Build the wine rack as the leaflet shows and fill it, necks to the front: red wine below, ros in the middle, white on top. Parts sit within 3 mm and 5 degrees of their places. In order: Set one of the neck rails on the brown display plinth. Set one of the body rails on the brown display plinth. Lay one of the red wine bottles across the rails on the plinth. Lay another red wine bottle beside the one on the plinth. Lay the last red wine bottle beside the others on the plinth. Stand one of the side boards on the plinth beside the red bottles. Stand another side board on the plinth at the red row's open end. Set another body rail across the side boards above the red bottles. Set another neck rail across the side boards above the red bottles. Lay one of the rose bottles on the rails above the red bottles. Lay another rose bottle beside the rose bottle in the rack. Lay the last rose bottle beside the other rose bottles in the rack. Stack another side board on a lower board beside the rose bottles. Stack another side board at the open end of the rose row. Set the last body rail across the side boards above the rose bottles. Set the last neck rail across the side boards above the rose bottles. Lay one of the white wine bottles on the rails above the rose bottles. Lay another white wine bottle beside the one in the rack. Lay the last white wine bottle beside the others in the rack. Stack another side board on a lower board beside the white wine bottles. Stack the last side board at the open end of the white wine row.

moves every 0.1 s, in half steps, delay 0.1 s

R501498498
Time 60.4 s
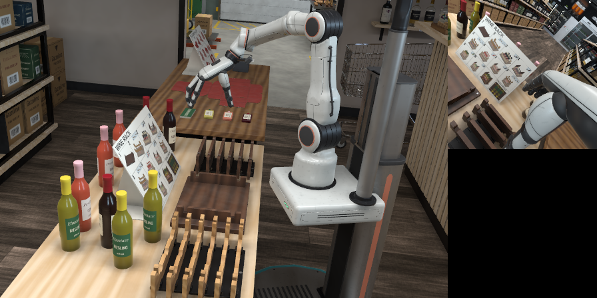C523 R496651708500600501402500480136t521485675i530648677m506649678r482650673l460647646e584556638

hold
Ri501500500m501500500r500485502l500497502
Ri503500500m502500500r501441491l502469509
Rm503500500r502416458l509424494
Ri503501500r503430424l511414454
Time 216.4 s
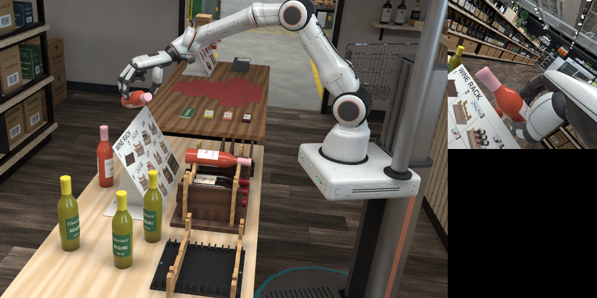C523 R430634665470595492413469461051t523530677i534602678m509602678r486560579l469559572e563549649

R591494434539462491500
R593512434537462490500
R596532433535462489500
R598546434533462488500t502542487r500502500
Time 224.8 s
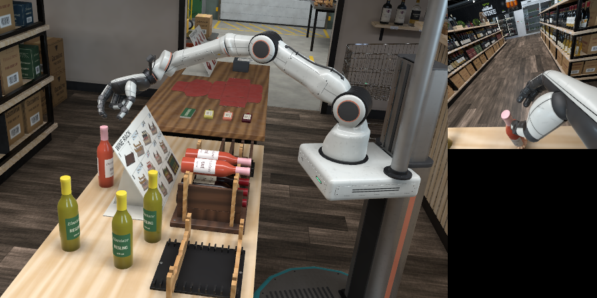C523 R405652666478571433405500532046t522533677i534600678m509600678r486557594l470555585e542580659

hold
R498514486
R496530473
R492538467
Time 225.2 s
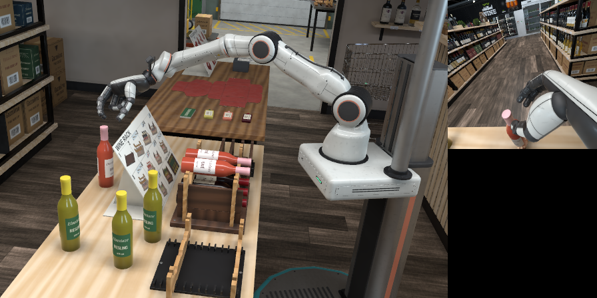C523 R405655664478571433405500532046t522533677i534600678m509600678r486557594l470555585e542580659

R493532469
R493528469
R493528469t500504500i500497500m500498500
R494524472t500505499i500498500m500499500
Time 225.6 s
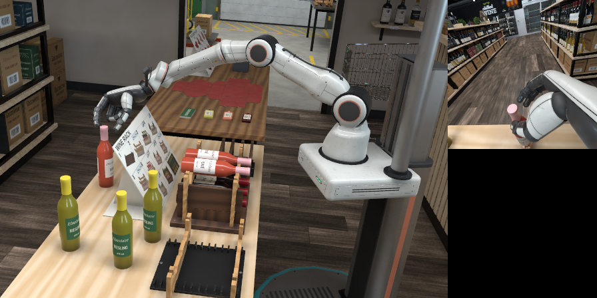C523 R403662657478571433405500531046t522533677i534600678m509600678r486557594l470555585e539582656

R496520478t501514497i499494499m500495499r500500497l500500497
R498510486t500504500i500496500m500496500r500499500l501500500
Rt499501501i500496500m500496500r500500501
Rt499499502i501497501m500496501
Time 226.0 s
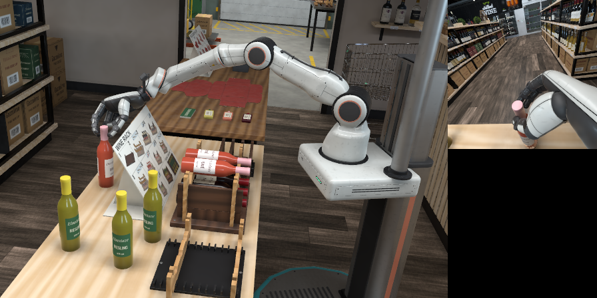C523 R401666653478571433405500532032t522542676i533595678m509596677r486557593l470555584e538584655

Rt499503500i500495500m500496500
Rt500505500i500495500m500495500
Rt500506500i500494500m500495500
Ri500495500m500495500
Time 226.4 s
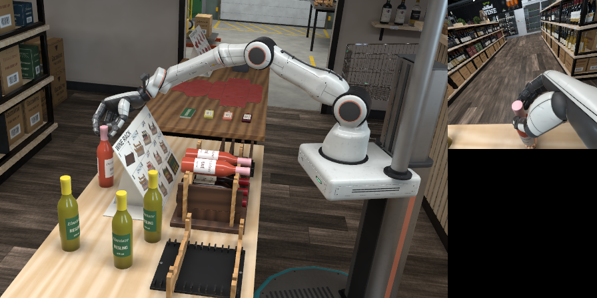C523 R401666653478571433405500532025t521544677i534589678m509590678r486557594l470555585e538584655

R501498498t500499500i500499500m500495500
Rt501509497i499495498m500497498r500500499l500500499
Rt502526492i498488496m499491496r500500496l500500497
Rt504540484i497481493m499484492l501500496
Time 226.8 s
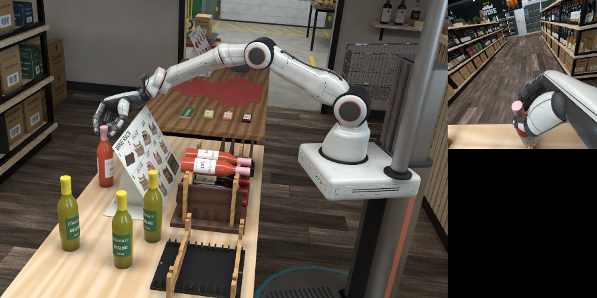C523 R401666653478571433405500532021t521545677i534587678m509587678r486557593l470555584e538584655

R503494499t505542482i497479492m499482491r500500496l501501496
R503480499r500500496l501501496
R503464504t505540483m499482492r500500496
R508450520499504502500r500501496l500501497
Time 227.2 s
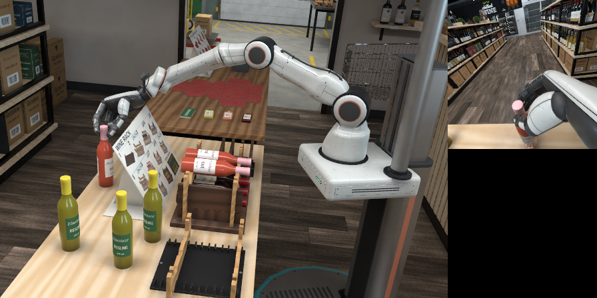C523 R401665653478571433405500532018t521548676i534587678m509587677r486557588l470556579e538584654

R515446544499508502500r500501496l500501497
R525456574500512500500
R532468595500516500500r500501496l500501497
R537472607500518500500
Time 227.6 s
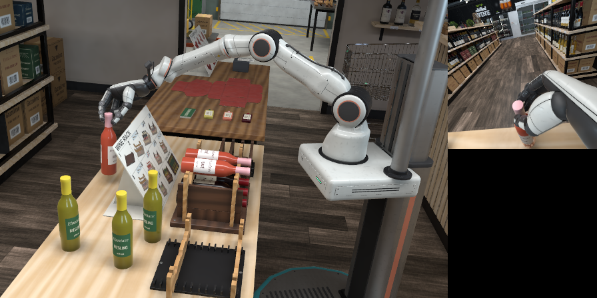C523 R405656666473571435408500539018t521548676i534587678m508587677r486558584l470558576e542578657

R540470609500518500500
R540468609500518500500i496478492r499502498l500501498
R541470607502516501500
R544470606502514501500
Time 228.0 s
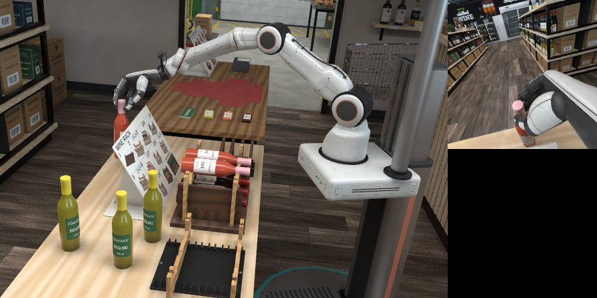C523 R412651690463570439414500552018t521548676i535587678m508587677r486559580l469559573e549573664

R551476605500514500500
R565490597500512500500
R579504586500508500500
R588514573500504500500
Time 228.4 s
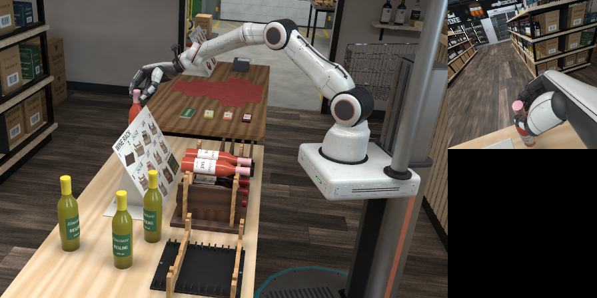C523 R424649713457571443420500560018t520548676i535586678m508587677r486560580l469559572e555570671

R589524562501504498500
R577530547
R559534533500502500500
R532534517
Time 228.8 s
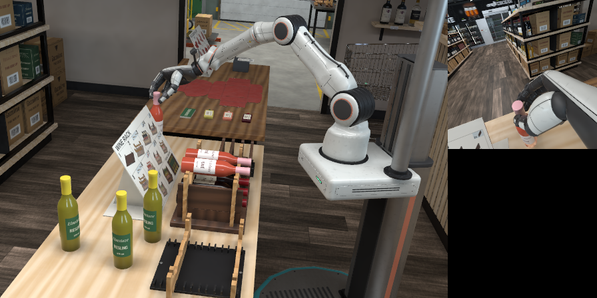C523 R442655727456571445422500562018t520548676i535586678m508587677r486560580l469559572e563567677

R512530502t507540483r500501499
R504514497
hold
R503492499
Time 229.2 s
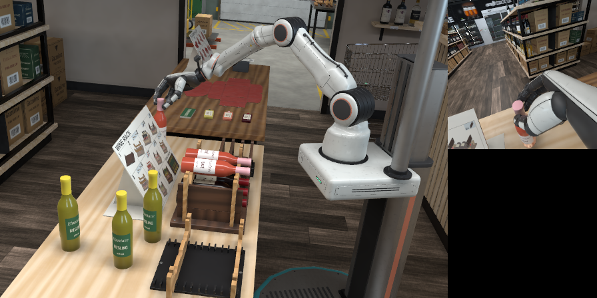C523 R444661728456571445422500563018t521548676i535586678m508587677r486561579l469559572e563569679

hold
R503496499
R501508498501500498500
R501520498500500496500
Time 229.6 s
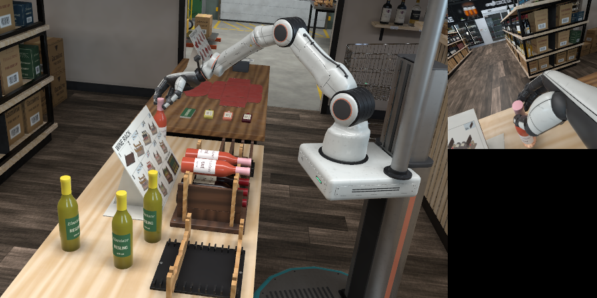C523 R444662728456571445422500563018t521548676i535586678m508587677r486561579l469559572e563569679

R502522496
R503516499
R504506500502500501500
hold
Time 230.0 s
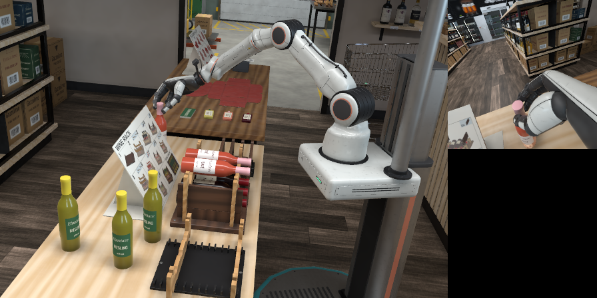C523 R444666728457572445422501562018t521548676i535586678m508587677r486561579l469559572e562571680

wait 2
R502506496t503521493i497488496m500491496
Rt499500500i500499500m500499500
Rt500499500i500501500m500501500
Rt500499500i500502500m500502500
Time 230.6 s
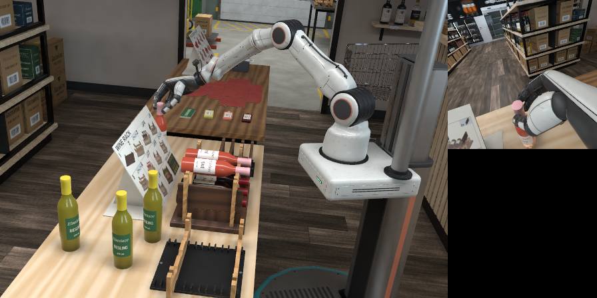C523 R444666728457572445422501562019t522546677i535587678m508586677r486561579l469559572e562572680

Rt500500499i500502500m500503500
Rt500499499i500502499m500503500
R503498499t499491500i499508500m500509501r500500504l501498504
Rt499486500i499510500m500511501r500498505l500498504
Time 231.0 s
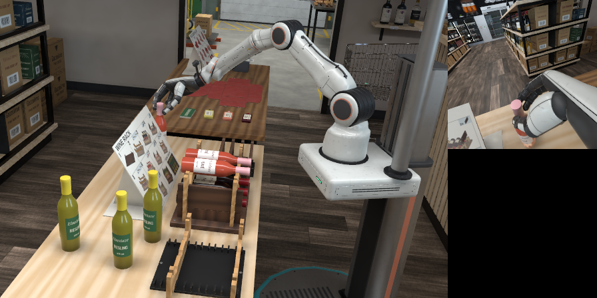C523 R444667728458572445422501562024t522544676i535590678m508590677r486561579l469559572e562572680

Rt500490500m500508500r500497510l501497508
Rt500497500m500503500l500499505
Rr500500505l501500505
Rr500500503l501500502
